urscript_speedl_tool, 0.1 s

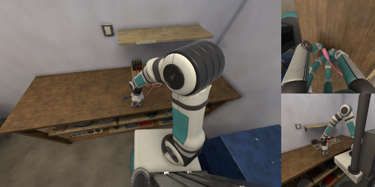R -23 700 401, 2 100 2, 65 -3 76, 27, tips 0 -35 148, 9 -3 148, 8 12 147, -9 12 147, -13 -4 149. Base. Camera 723, 0 81 58, 100 0 0

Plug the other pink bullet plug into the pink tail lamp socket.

speedl(in_tool([-0.001, 0.002, -0.057, 0.00, 0.00, 0.00]), a=5)
rq_move(210)
set_thumb([0.000, 0.000, 0.000])
set_index([0.000, 0.000, 0.000])
set_middle([0.000, 0.000, 0.000])
set_ring([0.000, 0.000, 0.000])
set_little([0.009, 0.000, -0.005])
set_base([0.000, 0.000, 0.00])
